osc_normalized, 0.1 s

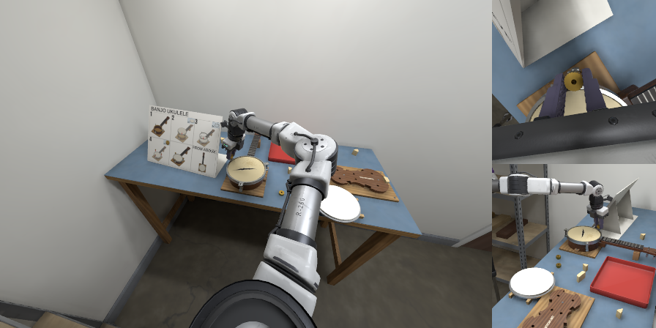R 884 142 93, 13 23 -97, 87 -49 0, 23. Base. Camera 254 8 598, 75 7 -66, 9 -100 0

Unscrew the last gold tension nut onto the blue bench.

[0.000, 0.000, 0.000, -0.001, -0.003, 0.026, 1.00, 0.000, 0.000, 0.000]
